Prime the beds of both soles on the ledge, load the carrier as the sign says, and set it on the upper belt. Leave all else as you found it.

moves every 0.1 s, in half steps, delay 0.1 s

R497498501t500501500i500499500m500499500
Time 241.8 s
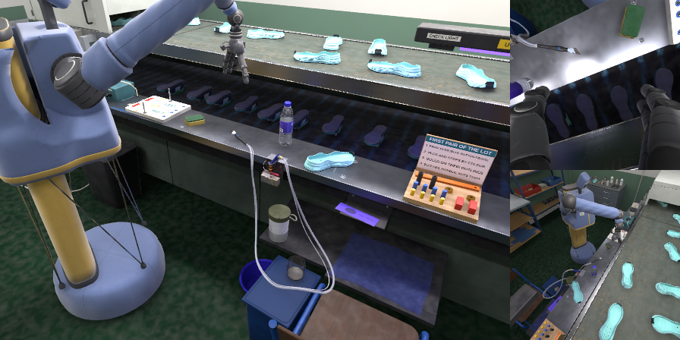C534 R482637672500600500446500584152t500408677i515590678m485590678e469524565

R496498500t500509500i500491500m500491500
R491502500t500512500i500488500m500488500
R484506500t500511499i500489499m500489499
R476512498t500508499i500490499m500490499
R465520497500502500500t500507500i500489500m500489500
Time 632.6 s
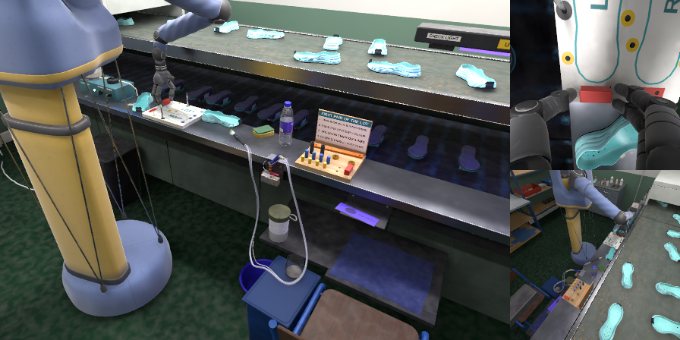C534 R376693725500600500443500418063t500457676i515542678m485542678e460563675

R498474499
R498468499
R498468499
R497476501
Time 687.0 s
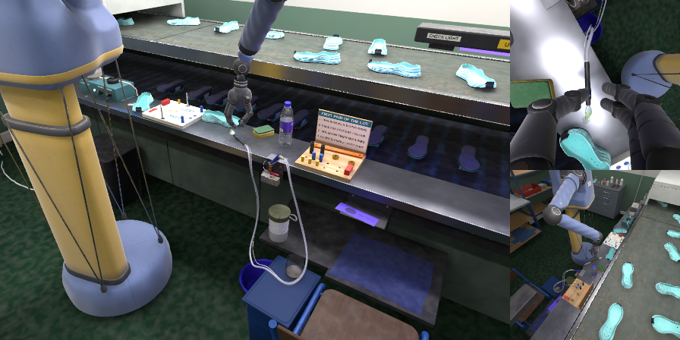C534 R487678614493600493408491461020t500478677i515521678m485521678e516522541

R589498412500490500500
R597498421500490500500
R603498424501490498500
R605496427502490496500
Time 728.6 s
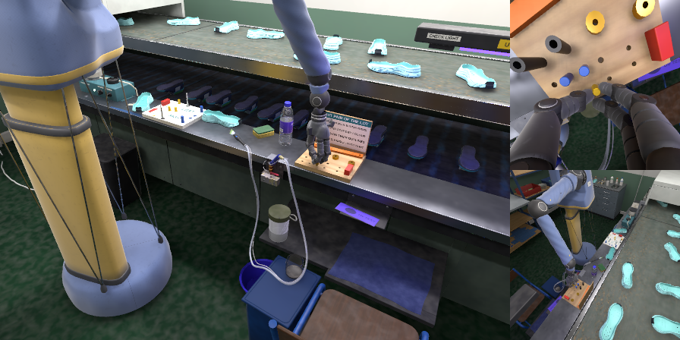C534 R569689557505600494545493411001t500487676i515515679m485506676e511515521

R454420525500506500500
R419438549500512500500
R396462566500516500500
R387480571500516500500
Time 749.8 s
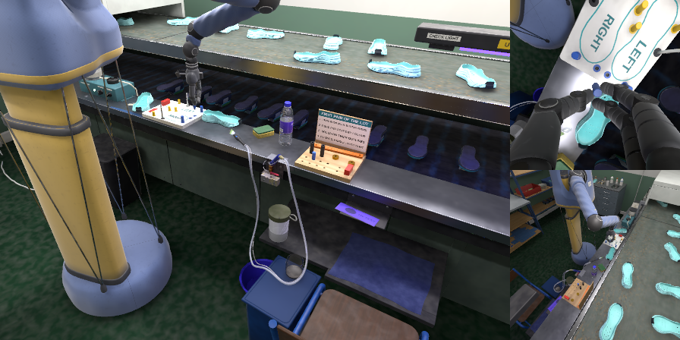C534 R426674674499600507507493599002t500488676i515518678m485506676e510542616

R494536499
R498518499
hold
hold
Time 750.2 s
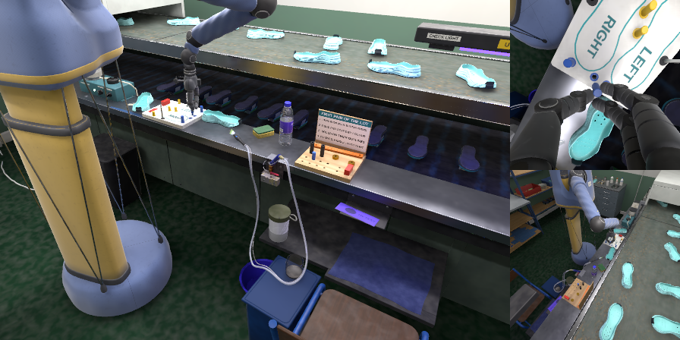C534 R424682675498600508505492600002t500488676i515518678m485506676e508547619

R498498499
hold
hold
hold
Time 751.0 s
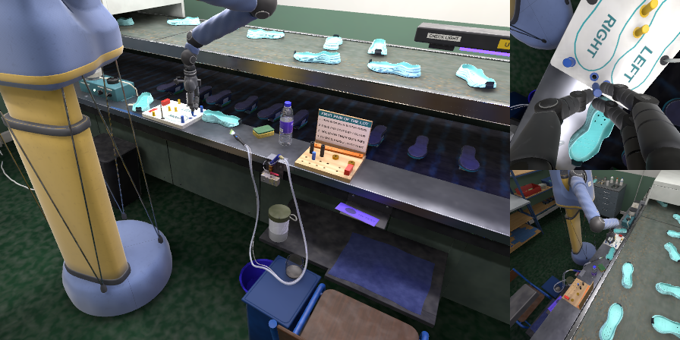C534 R424682675498600508505492600001t500487676i515517678m485506676e508547618

R488506498504500502500
R481514497505500503500
R483516493506500501500
R488514496
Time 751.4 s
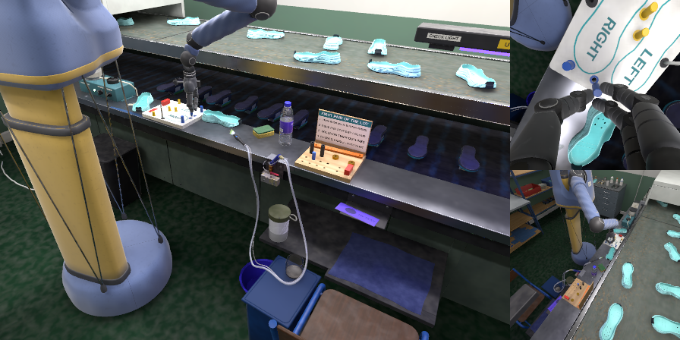C534 R422684675497599510506491599001t500487676i515517678m485506676e508549618

R493508496502500501500
hold
hold
R498496499
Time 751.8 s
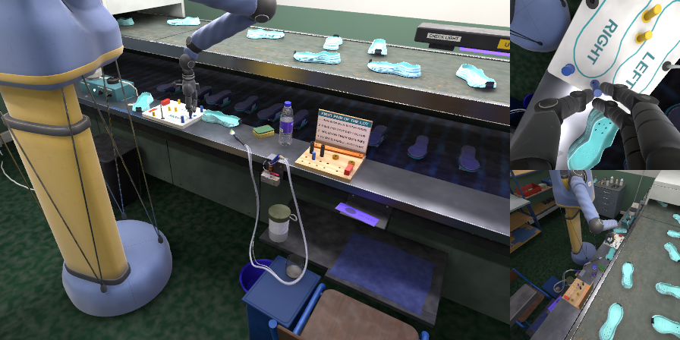C534 R421686675497599511506489599001t500487676i515517678m485506676e507551617

hold
hold
hold
R498498499
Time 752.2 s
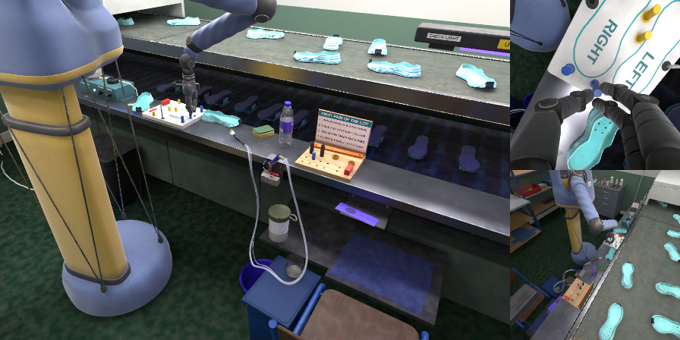C534 R421686675497599511506489599001t500487676i515517678m485506676e507551616

R498500499
hold
R499502497
R498498499
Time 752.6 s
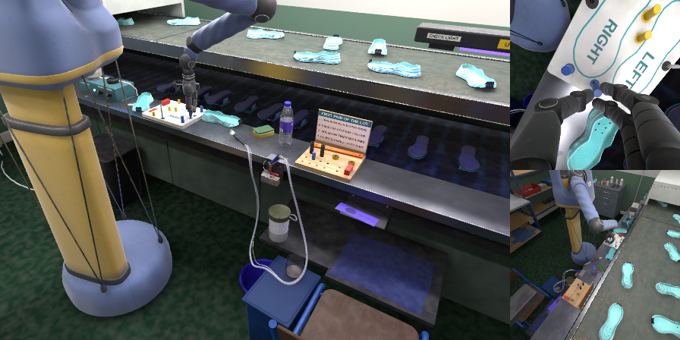C534 R421686675497599512506489599001t500487676i515517678m485506676e508551616

hold
hold
hold
hold
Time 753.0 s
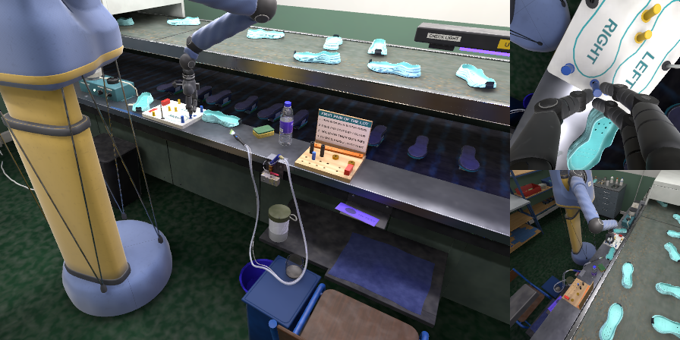C534 R421686675497599511506489599002t500487676i515517678m485506676e508551616

hold
R496494498
R496492498
hold
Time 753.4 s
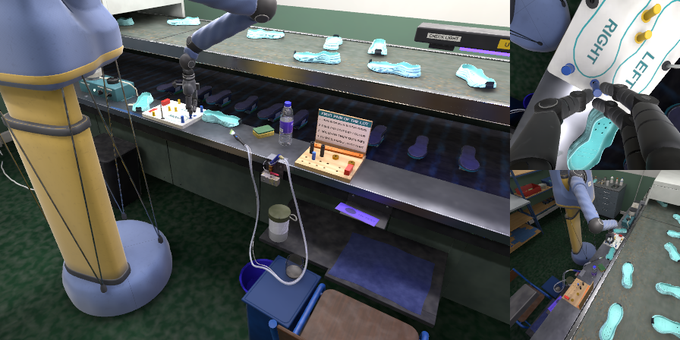C534 R421686675497599511506489599002t500487676i515517678m485506676e508551616

R498496499
hold
hold
hold
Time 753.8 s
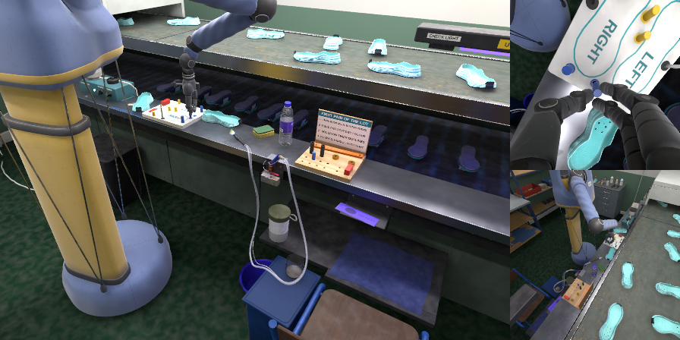C534 R421686675497599511506489599002t500487676i515517678m485506676e508550616

R498498499
R498500499
hold
R498502499
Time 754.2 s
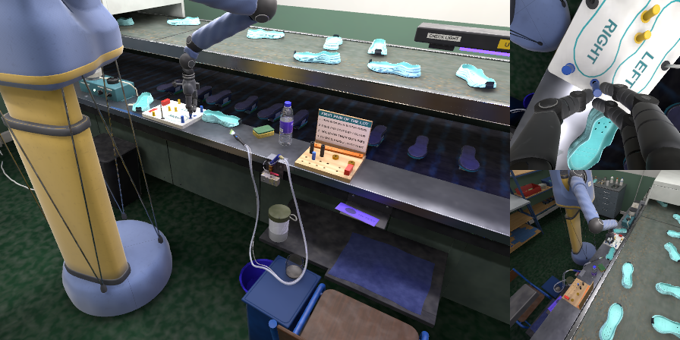C534 R421686675497599511506489599002t500487676i515517678m485506676e508551616

R498502499
R498502499
R498498499
hold
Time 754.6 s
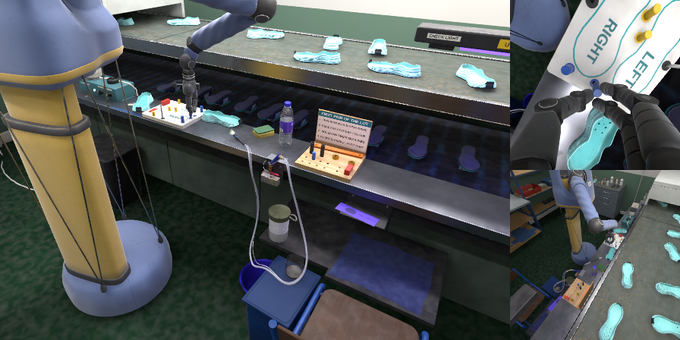C534 R421686675497599512506489599001t500487676i515517677m485506676e508551616

hold
hold
hold
hold
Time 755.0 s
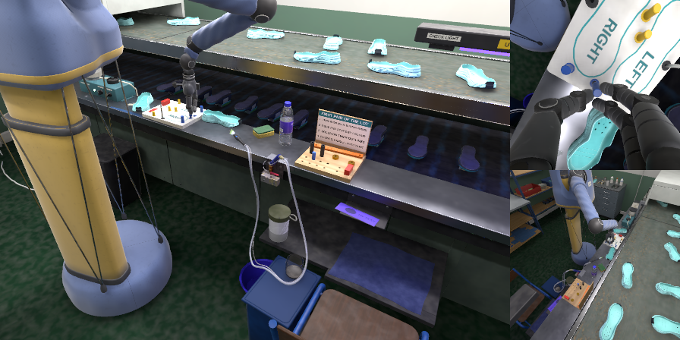C534 R421686675497599511506489599001t500487676i515517678m485506676e508551616

R497492496
R499484497
R505482498
R512484499
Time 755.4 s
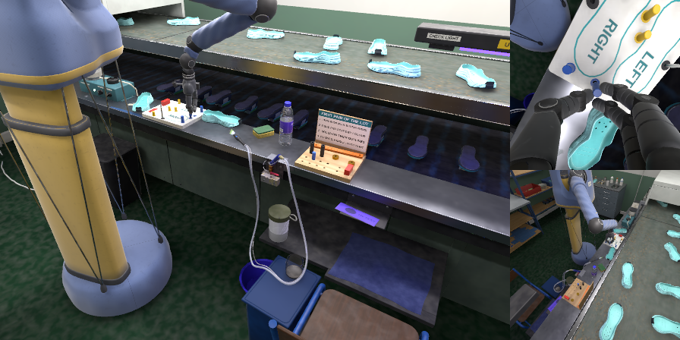C534 R421685675497599511506489599002t500487676i515517678m485506676e508550616

R512488499
R510492499
hold
hold
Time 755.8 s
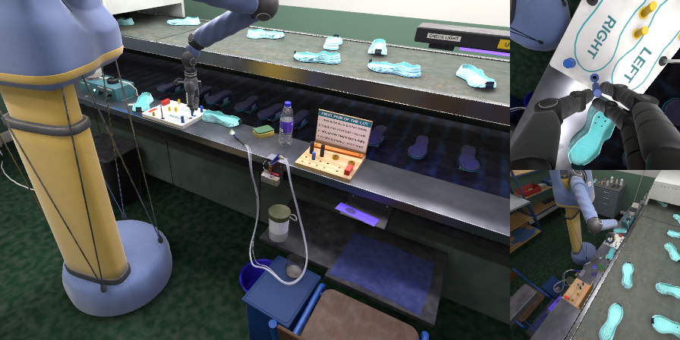C534 R424683675497599511506489599002t500487676i515517678m485506676e509548613

hold
hold
hold
R486500501497500496500
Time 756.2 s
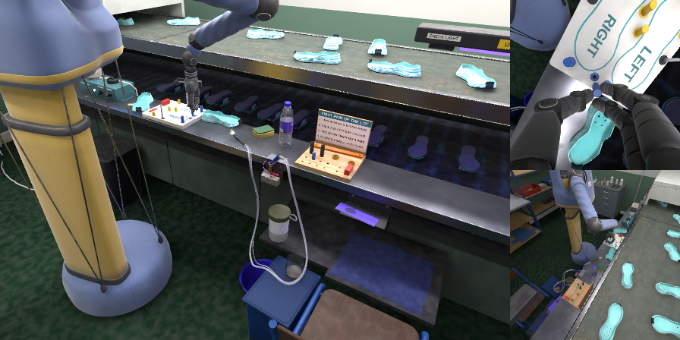C534 R424683675497599511506489599002t500487676i515517678m485506676e509548613

R474504502495500493500
R476506503495500493500
R484508500
R492506498499500497500
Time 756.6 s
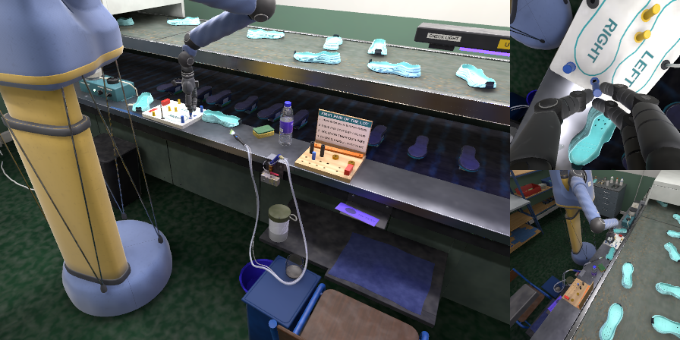C534 R421684675500600509505491599002t500487676i515517678m485506676e506551620

hold
hold
hold
hold
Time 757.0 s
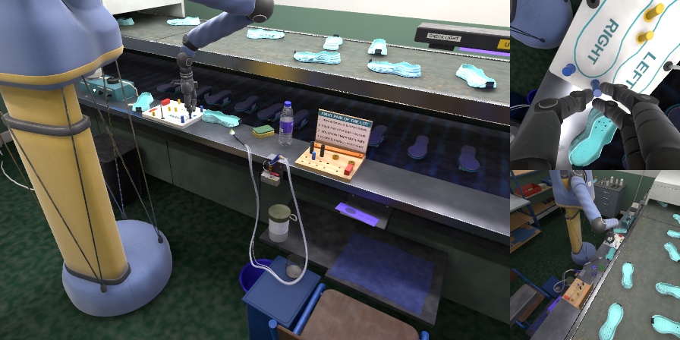C534 R420685675501600509505491599002t500487676i515517678m485506676e505552622

hold
hold
hold
R498498499
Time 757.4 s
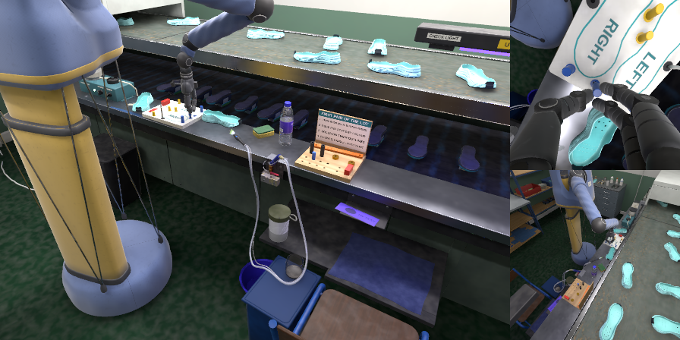C534 R420685675501600509505491599002t500487676i515517678m485506676e505552622

R498500499
hold
R498502499
R498502499
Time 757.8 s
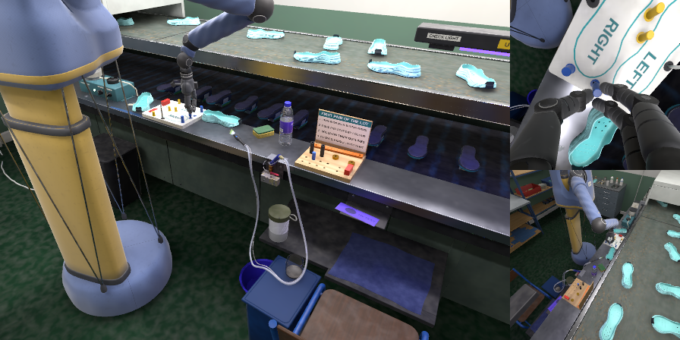C534 R420686675501600509505491599002t500487676i515517678m485506676e505552622

R496502498
R496500498
R496502498
R498504499
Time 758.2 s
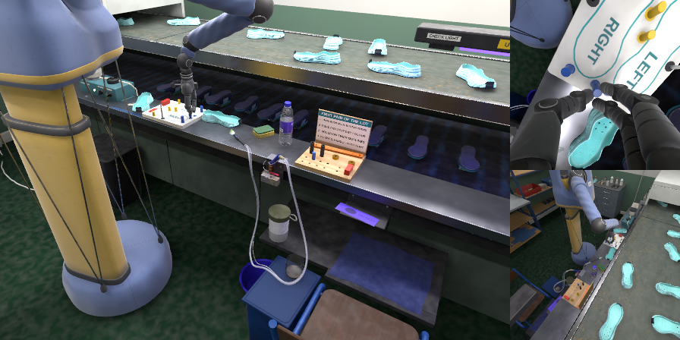C534 R420687675501600509505491599002t500487676i515517678m485506676e505552622

R498506499
R498506499
R496506498
R496506498
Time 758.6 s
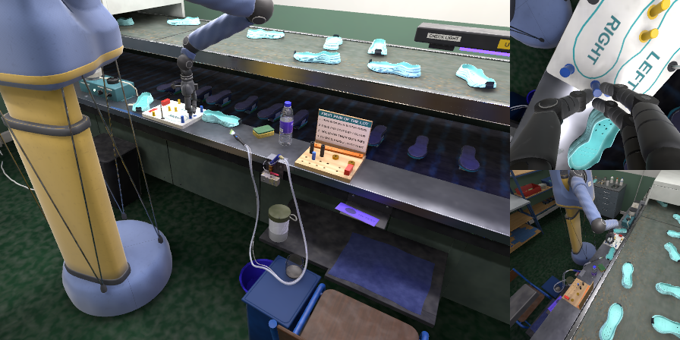C534 R420688675501600508505492600002t500487676i515517678m485506676e505553622

R498504499
R498502499
hold
R498498499
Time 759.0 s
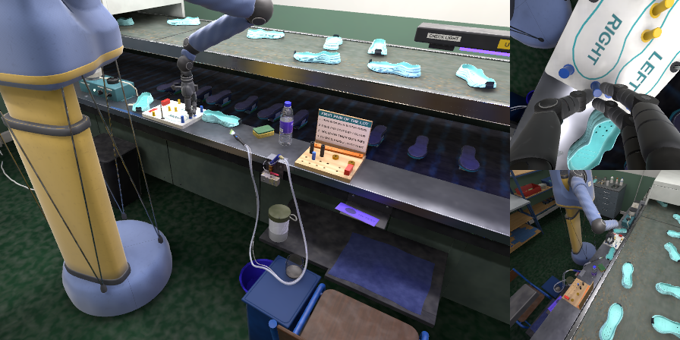C534 R420690675501600508505491599001t500487676i515517678m485506676e505554622

hold
hold
hold
hold
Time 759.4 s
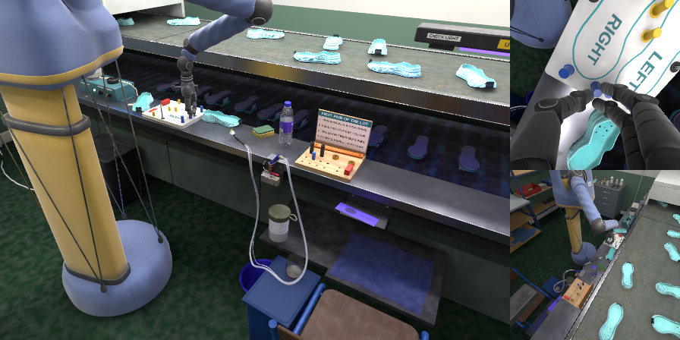C534 R420690675501600509505491599001t500487676i515517678m485506676e505554622

hold
Rt500505499i500492498
Rt500502499i500496499
Rt500499500i500501500
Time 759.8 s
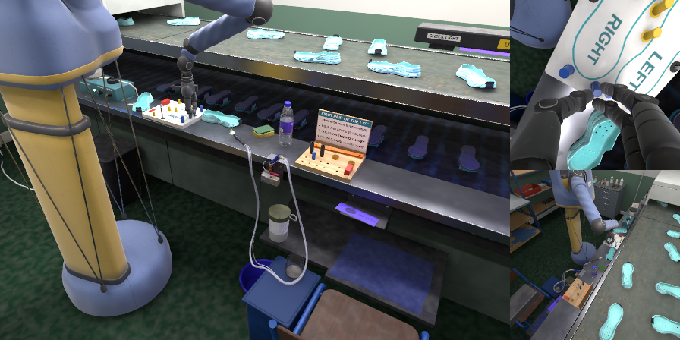C534 R420690675501600509505491599002t500487676i515517678m485506676e505554622

Rt500498500i500501500m500502500
Rt500497500i500503500m500504500
Rt500496500i500504500m500505501
Rt500493500i500506500m500511501
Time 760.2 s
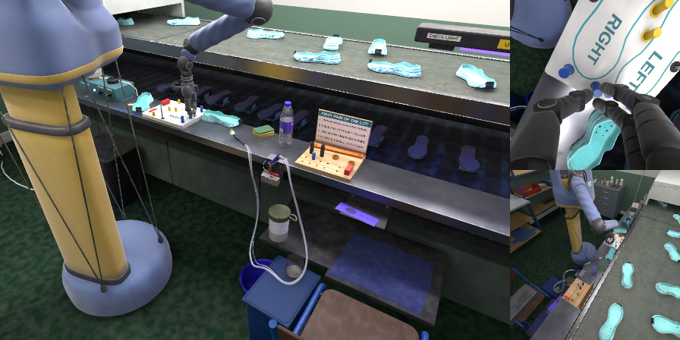C534 R420690675501600509505491599006t500485676i515519678m485507676e505554621

Ri500504500m500511501
Rt500496500i500501500m500509501
Ri500497500m500505501
R496496498
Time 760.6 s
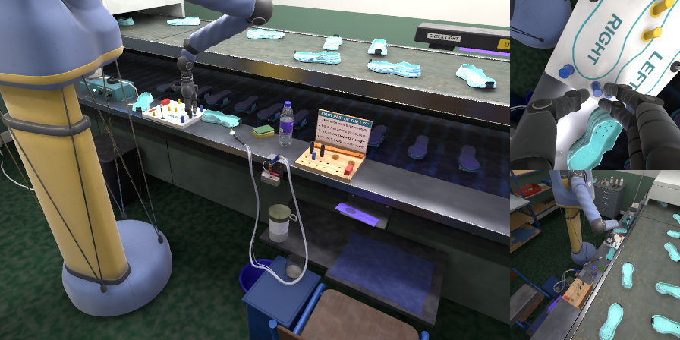C534 R420690675501600509505491599020t500478677i515524678m485518677e505554622

R498486499
R499474497
R510456482500496500500m500501500
R522442460500490500500
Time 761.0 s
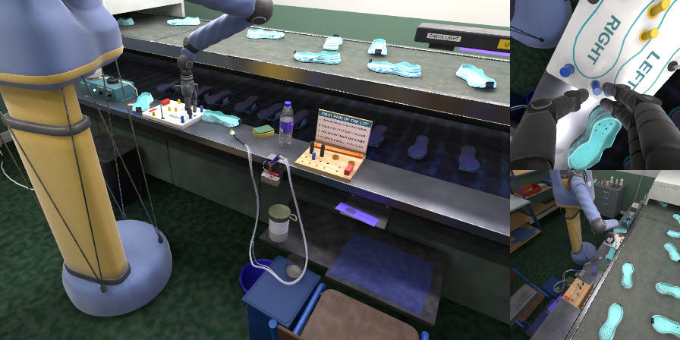C534 R421687675501600509505491599020t500478676i515521678m485520678e505553621

R544450431500484500500
R562470406500478500500e546454377
R576486393500474500500e545450354
R585492394500472500500
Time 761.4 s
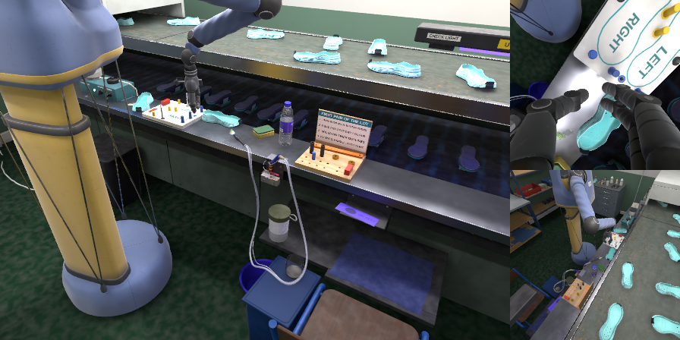C534 R429678662500600509494491599021t500478676i515521678m485521678e513545604

R591494399497472501500
R596496407497472501500
R602494417500472500500
R607496419500472500500
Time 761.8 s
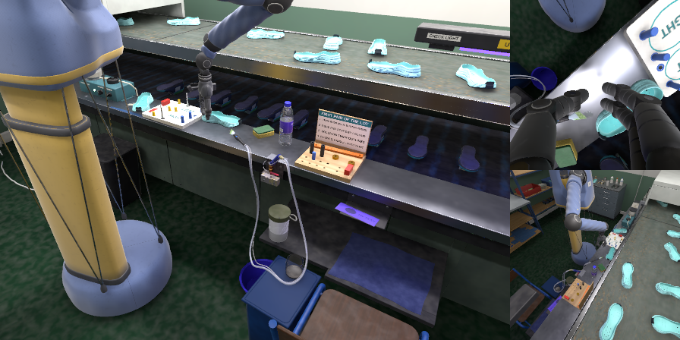C534 R448677640498600508474492596021t500478676i515521678m485521678e519534571

R611496421500472500500
R612494427500472500500
R614494428500472500500
R612496427500472500500
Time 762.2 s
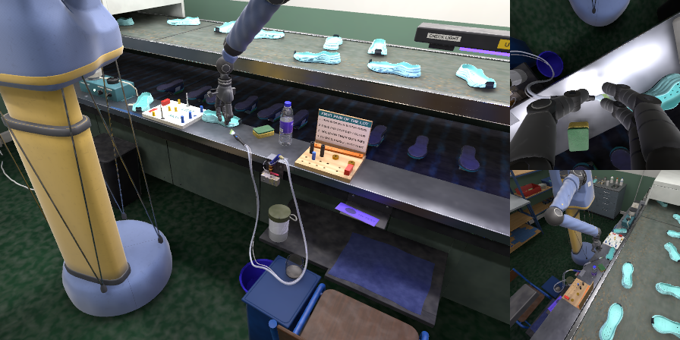C534 R472677623496600507455492589021t500478676i515521678m485521678e517523543

R614496428499472497500
R614496428499472497500e478470431
R612496428500472500500
R612496428500472500500
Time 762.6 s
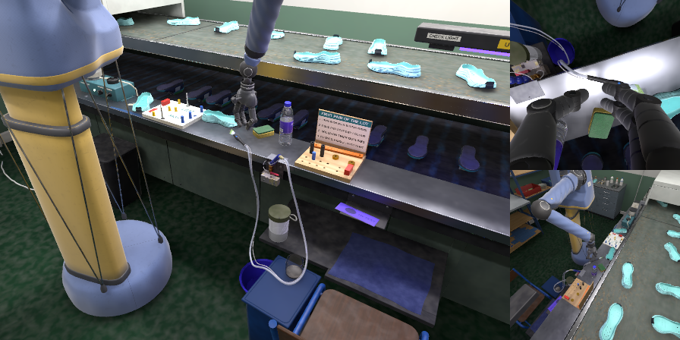C534 R497676608495600505438492578021t500478676i515521678m485521678e512515525

R614494428499472497500e487482461
R615496430499474497500e489492469
R619496435499474497500
R621498440498472499500
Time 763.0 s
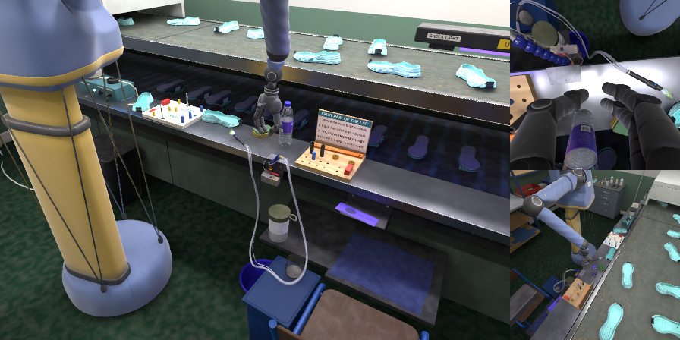C534 R521676592493600504423492564021t500478676i515521678m485521678e509511516

R621498445498472499500
R624498451499472497500
R620500458499474497500
R612500461499476497500
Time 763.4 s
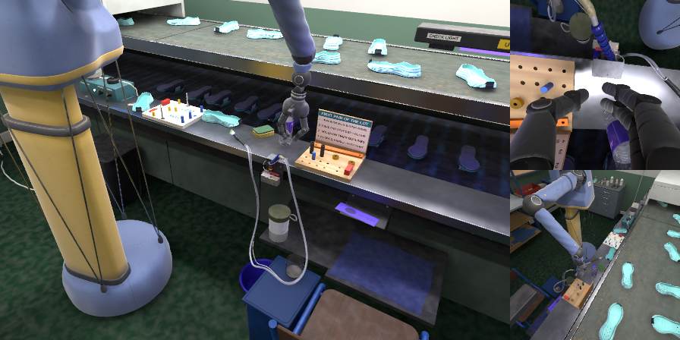C534 R547676580492600502412492547021t500478676i515521678m485521678e509510517

R593506466499480497500
R571514475499484497500
R540520485499490497500
R515520494
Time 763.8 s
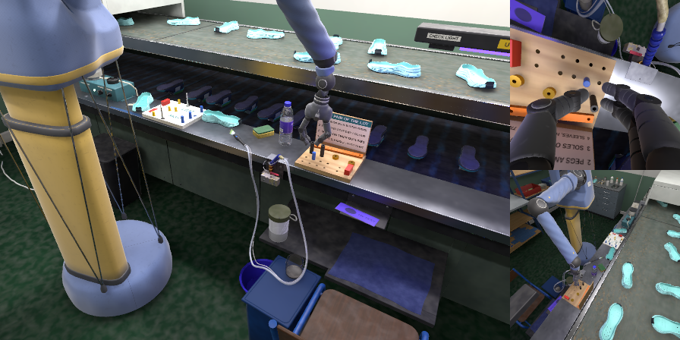C534 R568678573492600501406492533021t500478676i515521678m485521678e512513524

R501512498
hold
R496498500
hold
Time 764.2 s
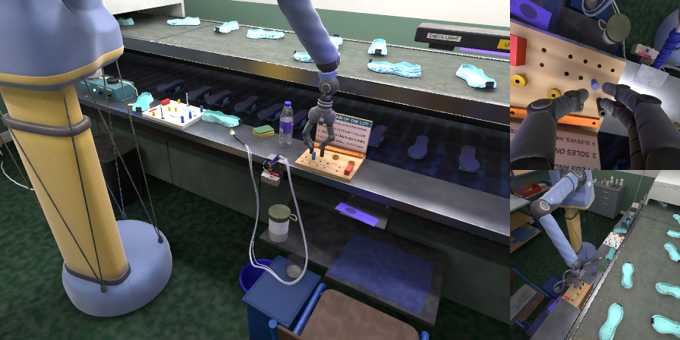C534 R570681572493600500405493531021t500478676i515521678m485521678e513515527

hold
hold
hold
R497506501500498500500
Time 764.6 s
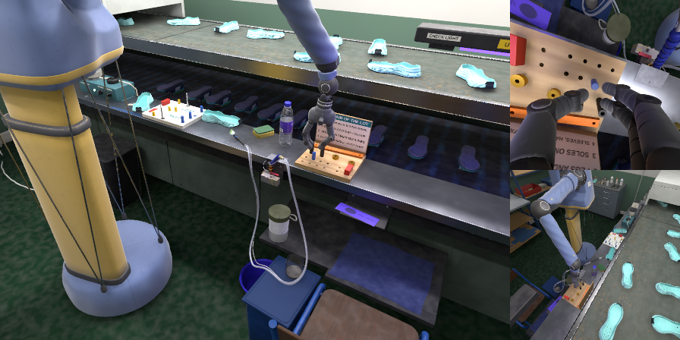C534 R570681572493600500405493531021t500478676i515521678m485521678e513515527

R497518501
R497530501
R498534499
R498528499
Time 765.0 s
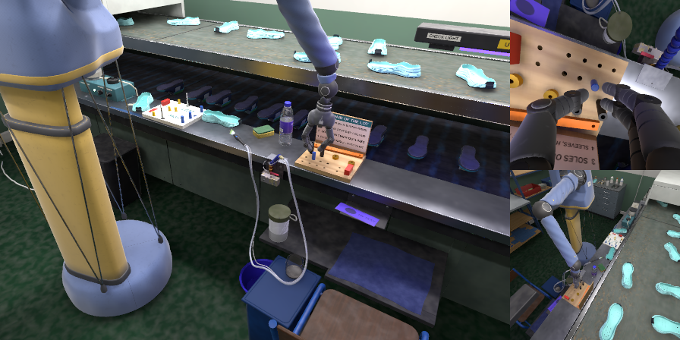C534 R570685572493600500405493530021t500478676i515521678m485521678e514517530

R496516500
R498504499
hold
hold
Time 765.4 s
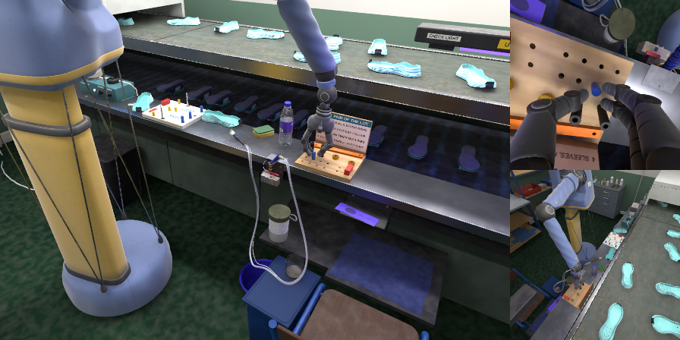C534 R570690573493600500405493530021t500478676i515521678m485521678e515520533

hold
hold
hold
R496496498
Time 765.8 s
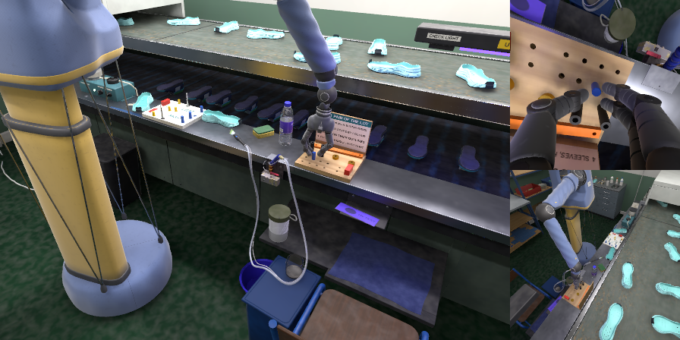C534 R570690573493600500405493530021t500478676i515521678m485521678e515520533

hold
hold
hold
R498496499t500505500i500495500m500496500
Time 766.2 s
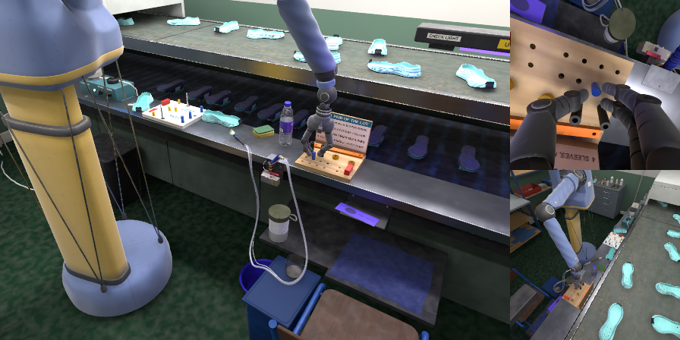C534 R570690573493600500405493530021t500478676i515521678m485521678e515519533

hold
Rt500505500i500495500m500496500
Rt500505500i500495500m500496500
Rt500505500i500495500m500496500
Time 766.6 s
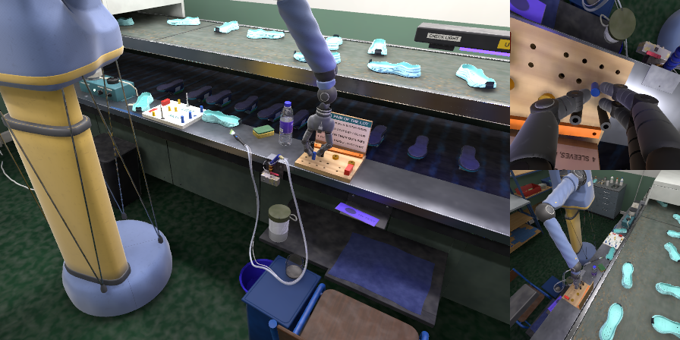C534 R570690573493600500405493530012t500482677i515517678m485517678e515520533

Rt500499500i500500499m500496500
Ri500500499m500496500
Rm500496500
Rm500496500
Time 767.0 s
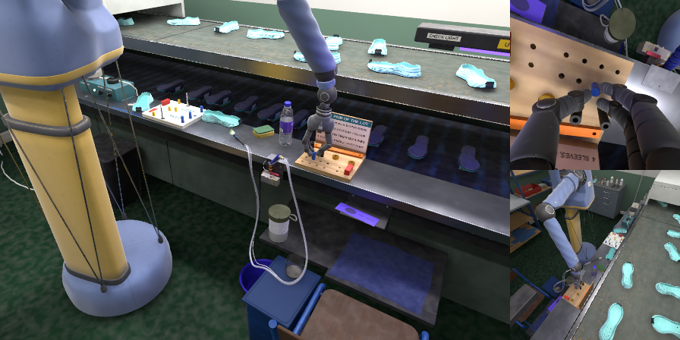C534 R570690573493600500405493530009t500483677i515516678m485513678e515520533

Rt500501500m500495500
Ri500499500m500500499
Rt500505498i500497499m500499499
Rt500507497i500494498m500498498
